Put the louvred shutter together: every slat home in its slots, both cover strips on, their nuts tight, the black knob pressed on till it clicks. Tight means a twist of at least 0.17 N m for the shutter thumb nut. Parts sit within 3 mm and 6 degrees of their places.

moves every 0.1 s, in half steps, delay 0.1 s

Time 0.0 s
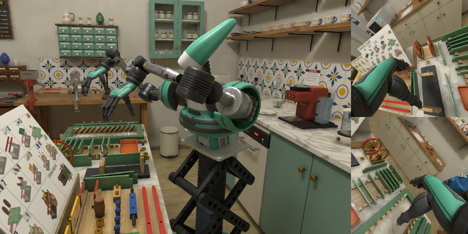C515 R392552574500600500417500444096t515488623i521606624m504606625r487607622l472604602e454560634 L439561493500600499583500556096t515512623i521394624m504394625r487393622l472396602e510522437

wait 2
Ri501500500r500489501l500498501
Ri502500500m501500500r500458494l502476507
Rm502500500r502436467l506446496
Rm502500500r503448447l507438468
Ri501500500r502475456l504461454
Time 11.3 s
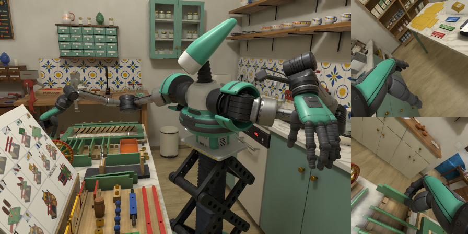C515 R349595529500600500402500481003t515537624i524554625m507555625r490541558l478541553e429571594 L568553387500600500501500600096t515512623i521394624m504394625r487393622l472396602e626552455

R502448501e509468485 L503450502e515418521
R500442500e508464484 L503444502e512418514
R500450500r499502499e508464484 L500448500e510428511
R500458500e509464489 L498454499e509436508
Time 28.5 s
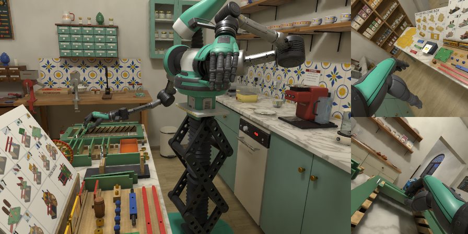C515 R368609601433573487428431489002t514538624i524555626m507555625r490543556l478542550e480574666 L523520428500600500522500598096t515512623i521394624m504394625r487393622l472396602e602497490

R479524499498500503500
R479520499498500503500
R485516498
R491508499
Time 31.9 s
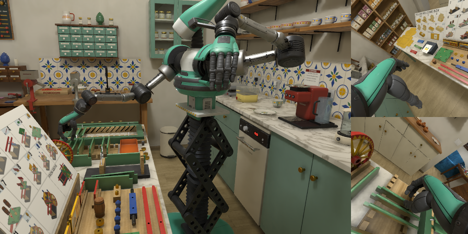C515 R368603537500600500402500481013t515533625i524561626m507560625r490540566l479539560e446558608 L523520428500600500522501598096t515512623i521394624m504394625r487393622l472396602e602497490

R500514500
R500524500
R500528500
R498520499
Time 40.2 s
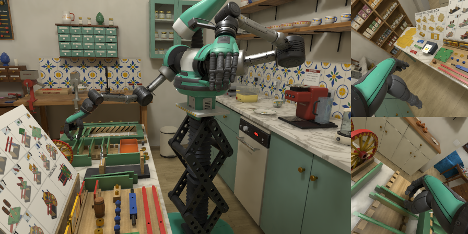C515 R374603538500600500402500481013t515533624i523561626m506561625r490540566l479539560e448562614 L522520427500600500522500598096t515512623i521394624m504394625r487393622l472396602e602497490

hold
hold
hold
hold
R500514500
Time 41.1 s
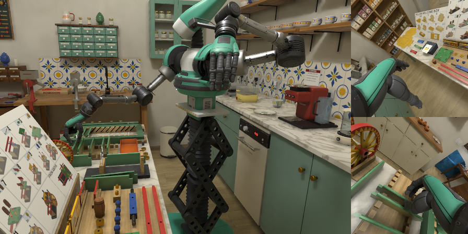C515 R374606538500600500402500481013t515533624i523561626m506561625r490540566l479539560e448562612 L523520428500600500522500598096t515512623i521394624m504394625r487393622l472396602e602497490

R501516498t500501501i500496500m500497500
R503510499t500504501i500494500m500495500
Ri500494500m500495500
Rt500506500i500493500m500495500
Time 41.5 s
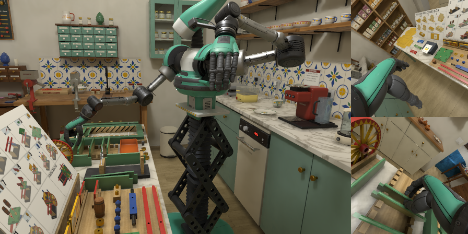C515 R374610538500600500402500481010t515534625i523558626m506559626r490540566l479539560e448562612 L522520428500600500522500598096t515512623i521394624m504394625r487393622l472396602e602497490

R502498501t500506500i500494500m500495500
Rt500503499i500497499m500497500
R502496501t500508497i499496498m500498498l500500499
R502478501t501513495i499494497m500496497r500500497l500500498
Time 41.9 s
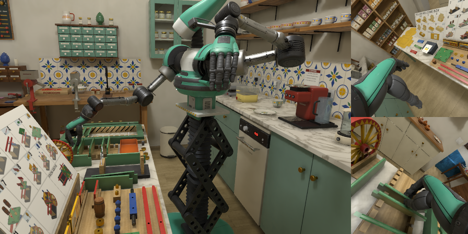C515 R374609538500600500402500481004t515535626i524554627m506555626r490540566l479539560e449562612 L523520428500600500522500598096t515512623i521394624m504394625r487393622l472396602e602497490

R501452503t502518494i499494497m499495497l501500497
R504426516499500506500i499495497m499496498r500500497
R508418537500500512500t502516494i498495497r500500497l501501497
R515438568499500521500i499496498r500500497
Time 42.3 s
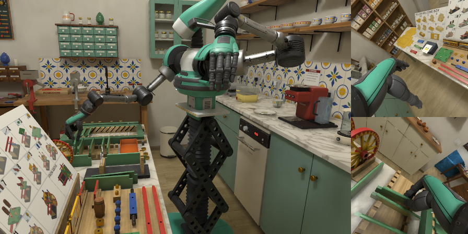C515 R374601539499600499402498481002t514536625i524551626m506554625r490540563l479539557e448562614 L522520428500600500522500598096t515512623i521394624m504394625r487393622l472396602e602497490

R521464592497500528500i499496498r500500497l500500498
R525488609495500532500i499496497m500495497r500500497l500500498e535536631
R524494611495498532500
R525502609496498533500r500501497l500501498
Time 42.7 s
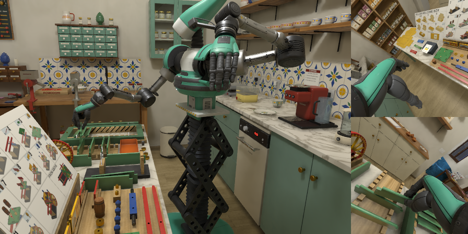C515 R377592555480598497404480481002t514536624i524552626m506555625r490540560l479540554e452568634 L522520428500600500522500598096t515512623i521394624m504394625r487393622l472396602e602497490

R525506609496500533500
R525512609496500533500t503514496i498492497l500501498
R522512610496500533500r499501499
R522514610495500535500e567466613
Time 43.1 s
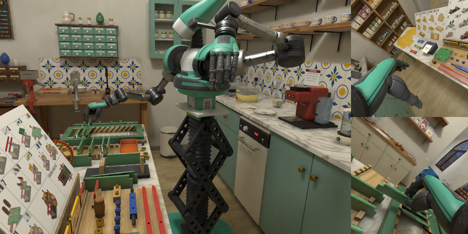C515 R381592577459591494411458482002t515537624i524554626m506555625r491541557l479541552e463570660 L522520428500600500522500598096t515512623i521394624m504394625r487393622l472396602e602497490

R522516607495500535500
R521524597496500530500i498491497r500502499l500501500
R516532582496500526500
R510540553499500518500
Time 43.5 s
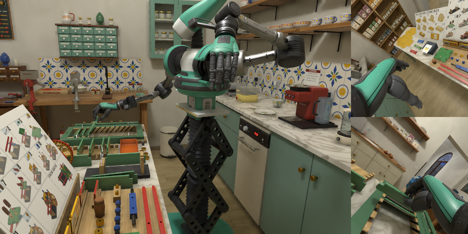C515 R385595598439579491423439483002t515538624i524555626m506555625r490542556l478541551e476563680 L522520428500600500522500598096t515512623i521394624m504394625r487393622l472396602e601497490

R505542526
R500528507
R499512502500500500500
R500502500
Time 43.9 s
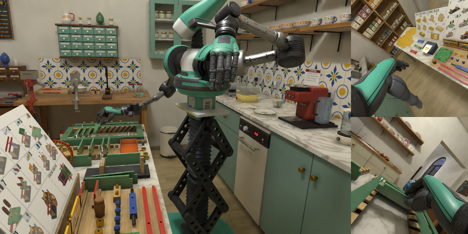C515 R386602605433574490428433483002t515537625i524554626m506555625r490543556l478542551e483562682 L523520428500600500522500598096t515512623i521394624m504394625r487393622l472396602e601497490

hold
hold
R496500500501506503500
R494500499502510504500
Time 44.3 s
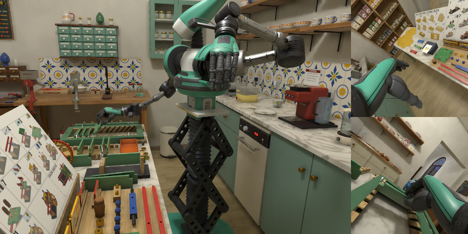C515 R386602605433574491428432483002t515537625i524554626m506555625r490543556l478542551e483562682 L523520428500600500522501598096t515512623i521394624m504394625r487393622l472396602e601497490

R495504497505508503500
R499508497
R499510497503500502500
R501512498503500502500
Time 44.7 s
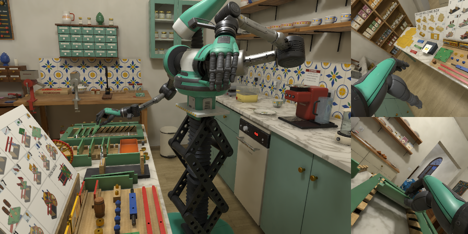C515 R385603605431572495429431484002t515537625i524554626m506555625r490543556l478542551e483565679 L522520428500600500522500598096t515512623i521394624m504394625r487393622l472396602e601497490

R498510496504502500500
R497508493504504500500
R498504492
R501502491502504501500
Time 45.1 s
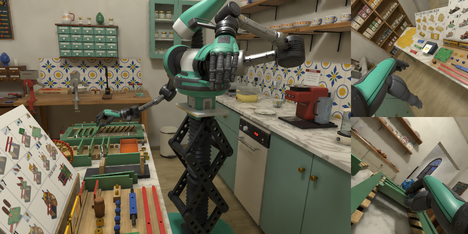C515 R385605604431572499429431484002t515537625i524554626m506555625r490543556l478542551e483567677 L523520428500600500522501598096t515512623i521394624m504394625r487393622l472396602e601497490

R500502496497502501500e496502495
R500504500494500499500
R498506503492500498500
R498506503492500498500
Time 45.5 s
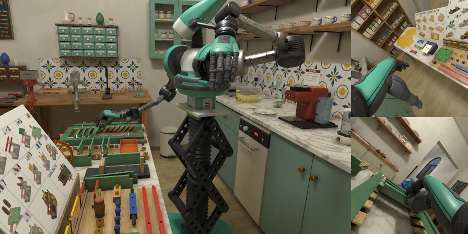C515 R385606603431572498429431486002t515537625i524554626m506555625r490543556l478542551e483568676 L523520428500600500522501598096t515512623i521394624m504394625r487393622l472396602e601497490

R495508504494498499500
R491510504496496500500
R485514502495496501500
R481518500496496502500
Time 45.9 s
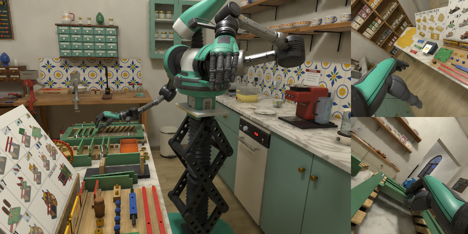C515 R383608604431572494428431488002t515537625i524554626m506555625r490543556l478542551e483568677 L523520428500600500522500598096t515512623i521394624m504394625r487393622l472396602e602497490

R479524499498498503500
R479524499
R482520499498500503500
R487514499
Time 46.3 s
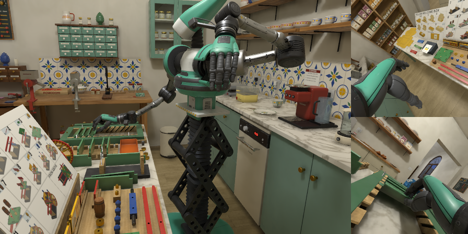C515 R379612604430571492430430488002t515537625i524554626m506555625r490543556l478542551e482570674 L523520428500600500522501598096t515512623i521394624m504394625r487393622l472396602e602497490

R494508499
hold
hold
Rt502511497i498493498m500496499
R500498500t500504499i499498499m500499500
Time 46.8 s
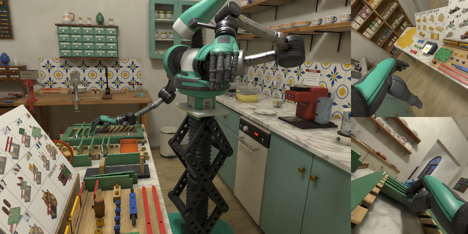C515 R378614603430570491431429488003t515537625i524554626m506555625r490543556l478542551e482571672 L523520428500600500522500598096t515512623i521394624m504394625r487393622l472396602e601497490

R502498501t500499500i500501500m500501500
R503496502t500499500i500501500
R515482502t500498500i500502500m500502500
R526468499t500501500i500499500m500499500
R525454485501500494500t500498500i500503500m500503500
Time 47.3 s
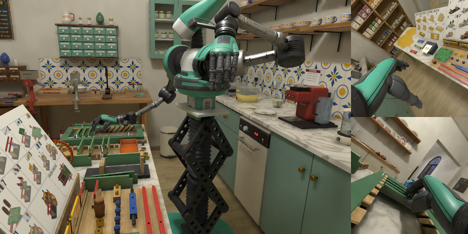C515 R380612604430570491430429488007t515535625i523556626m506557625r490543556l478542551e482570673 L522520428500600500522500598096t515512623i521394624m504394625r487393622l472396602e601497490

R515446464503500488500t500496500i500507500m500505500r500498504l501498502e480488506
R501448433503498476500t500496499i500506499r500499503l500499502
R496462406505498465500r500498507l501498506
R492476390505498461500r500500504l500500504
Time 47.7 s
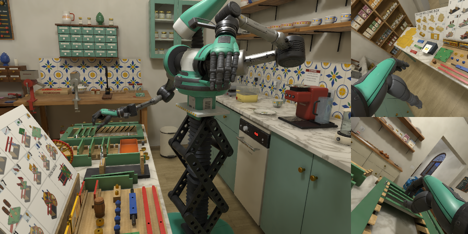C515 R383602595438578492423437487015t515532625i524561626m506561625r490542559l478541553e479569674 L523520428500600500522501598096t515512623i521394624m504394625r487393622l472396602e602497490

R493484385507498462500r500500504l500499502
R493490385507496462500r500500502l500500502e431516395
R493490385506496459500r500500502
R492492387506498459500r500500502
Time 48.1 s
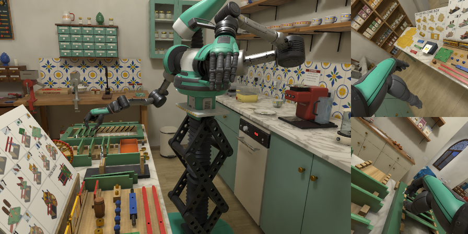C515 R382600572461592495409461484016t515531624i524562625m506562625r490541564l478540557e467574656 L522520428500600500522501598096t515512623i521394624m504394625r487393622l472396602e601497490

R492496387505498461500t500501500r500500502l500500502
R489502391504498463500r500499501
R491506396505498465500r500499501e450460390
R494510417503498472500l501499501e454454418
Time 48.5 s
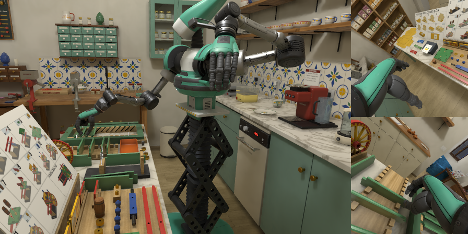C515 R381601550488599498402488482015t515532624i524562625m506562625r490541566l478540559e455572630 L522520428500600499522501598096t515512623i521394624m504394625r487393622l472396602e602497490

R495514443503498480500e469464444
R496512472
R498504492499500497500
hold
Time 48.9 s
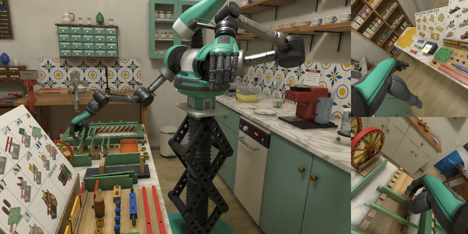C515 R381603539500600501402500481015t515532624i524562625m506562625r490540566l479539560e449565617 L522520428500600500522500598096t515512623i521394624m504394625r487393622l472396602e601497490

hold
hold
R498516499
R497530501
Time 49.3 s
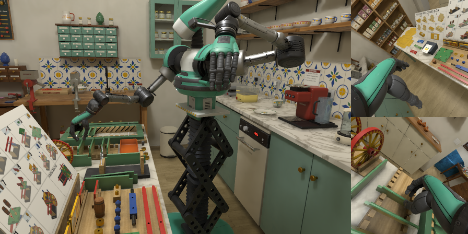C515 R381603539500600500402500481015t515532624i524562625m506562625r490540566l479539560e449565617 L523520428500600500522500598096t515512623i521394624m504394625r487393622l472396602e601497490

R499534502
R499526502t500501500i500497500m500497500
R500516500t500504500i500495500m500495500
R500510500i500495500m500495500
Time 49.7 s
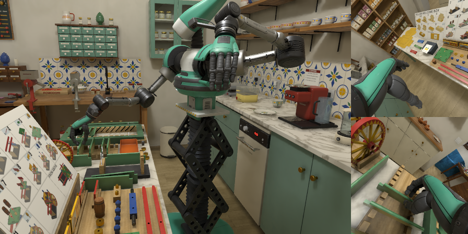C515 R380609539500600500402500481013t515533624i524561625m506560625r490540566l479539560e450566617 L522520428500600500522500598096t515512623i521394624m504394625r487393622l472396602e601497490

Ri500495500m500495500
R502500501t500503500i500495500m500495500
Rt500503500i500495500m500495500
R500494500t500501499i500499499m500499499
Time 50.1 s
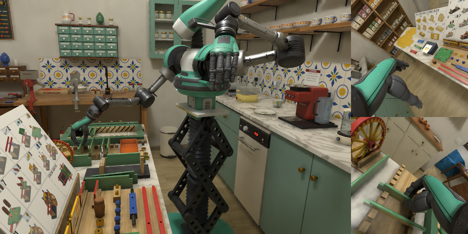C515 R381610539500600500402500481005t515535624i524555626m506555626r490540566l479539560e450566617 L522520428500600500522500598096t515512623i521394624m504394625r487393622l472396602e601497490

R499472502t501507498i499498499m500498498r500500499l500501498
R502448508499500502500t501512496i499496498m499496497r500500497l501500497
R509432536498500511500t501513496i499495498m499495497
R517436569496500521500i499493497m499493497r500500497l501500497
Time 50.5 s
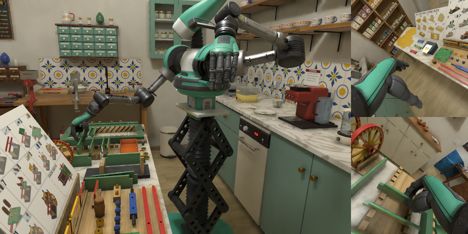C515 R381603540498600499402498481003t515537624i524555626m506555625r490540564l479539558e450565618 L522520428500600500522500598096t515512623i521394624m504394625r487393622l472396602e601497490

R522456598496500530500r500500497
R526476614495500535500l500500497e536522637
R529488621497500536500t501512496i498494498r500500497l500500498
R528490620497498536500
